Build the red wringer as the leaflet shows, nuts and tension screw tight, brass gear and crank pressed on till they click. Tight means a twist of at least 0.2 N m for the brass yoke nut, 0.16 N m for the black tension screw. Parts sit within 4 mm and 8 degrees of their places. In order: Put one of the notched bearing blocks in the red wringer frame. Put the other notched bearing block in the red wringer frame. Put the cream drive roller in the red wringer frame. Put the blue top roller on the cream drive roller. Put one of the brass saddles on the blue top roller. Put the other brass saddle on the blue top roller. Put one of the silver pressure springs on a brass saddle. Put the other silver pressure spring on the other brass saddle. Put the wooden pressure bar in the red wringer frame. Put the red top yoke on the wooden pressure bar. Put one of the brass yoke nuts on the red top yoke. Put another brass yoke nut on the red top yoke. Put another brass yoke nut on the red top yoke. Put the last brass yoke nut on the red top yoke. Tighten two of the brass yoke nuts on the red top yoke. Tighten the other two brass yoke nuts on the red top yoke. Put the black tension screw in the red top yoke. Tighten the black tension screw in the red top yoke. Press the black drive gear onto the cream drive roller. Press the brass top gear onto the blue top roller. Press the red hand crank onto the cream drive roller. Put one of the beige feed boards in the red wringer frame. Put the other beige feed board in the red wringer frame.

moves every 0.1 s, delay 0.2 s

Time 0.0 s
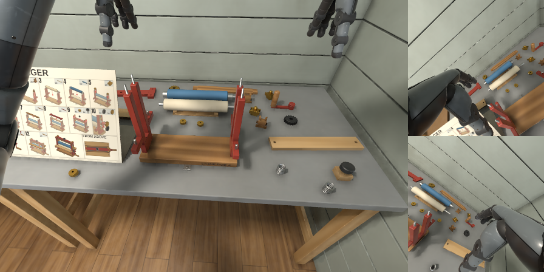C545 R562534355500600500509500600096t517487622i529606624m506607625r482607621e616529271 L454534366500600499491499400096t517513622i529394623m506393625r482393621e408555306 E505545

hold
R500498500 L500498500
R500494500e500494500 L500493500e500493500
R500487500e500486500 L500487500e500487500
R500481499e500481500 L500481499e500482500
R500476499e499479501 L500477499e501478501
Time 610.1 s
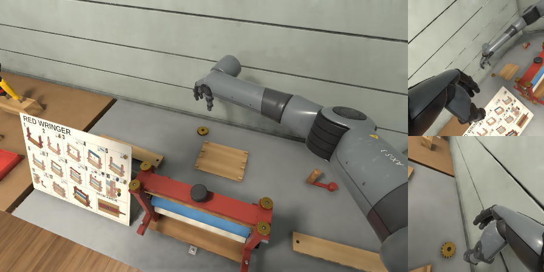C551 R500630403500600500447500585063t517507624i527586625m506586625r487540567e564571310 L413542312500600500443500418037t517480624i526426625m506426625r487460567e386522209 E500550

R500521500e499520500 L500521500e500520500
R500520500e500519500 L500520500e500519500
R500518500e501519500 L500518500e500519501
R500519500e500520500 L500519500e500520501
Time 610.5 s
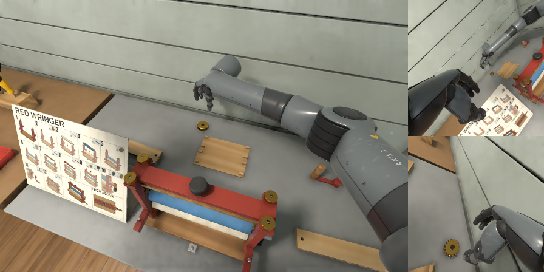C551 R500630403500600500447500585063t517507624i527586625m506586625r487540567e564571310 L413542312500600500443500418037t517480624i526426625m506426625r487460567e386522209 E500550

R500520500e500520500 L500520500e500520500
R500518500e501519500 L500517500e500520501
R500512500e502517501 L500512500e499520502
R501506500 L500506500e499511502
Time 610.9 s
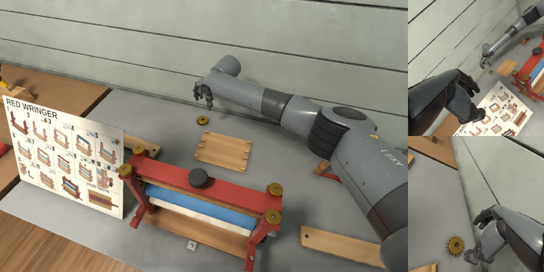C551 R500630403500600500447500585063t517507624i527586625m506586625r487540567e564571310 L413542312500600500443500418037t517480624i526426625m506426625r487460567e386522210 E500550

Le499503501
L501501499
hold
hold
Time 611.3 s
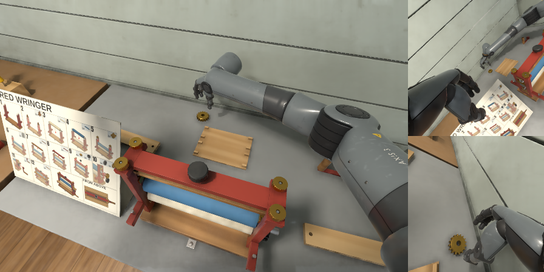C551 R500628403500600500447500585063t517507624i527586625m506586625r487540567e565569310 L413540312500600500443500418037t517480624i526426625m506426625r487460567e386521210 E500550

hold
R502500500
R504500500500501500500
hold
R501500500
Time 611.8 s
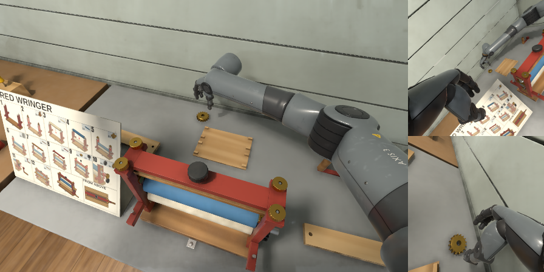C551 R501628403500600500447500585063t517507624i527586625m506586625r487540567e566570310 L413541312500600500443500418037t517480624i526426625m506426625r487460567e386521210 E500550

hold
hold
R499506499
R497513498
R495520496
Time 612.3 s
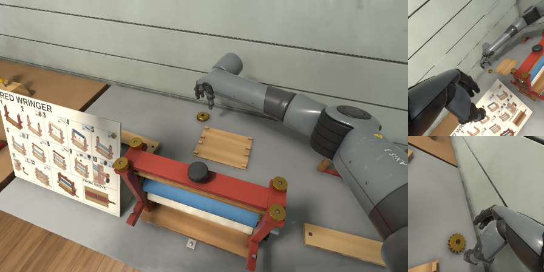C551 R501628403500600500448500585063t517507624i527586625m506586625r487540567e566570310 L413541312500600500443500418037t517480624i526426625m506426625r487460567e386521210 E500550

R494523496
R496522497
R497519497
R498517498
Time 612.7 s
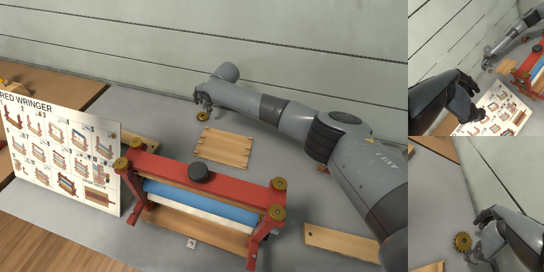C551 R499637402500600500447500585063t517507624i527586625m506586625r487540567e562574308 L413541312500600500443500418037t517480624i526426625m506426625r487460567e386521210 E500550

R499516499
R500514500
R500512500
R500507500
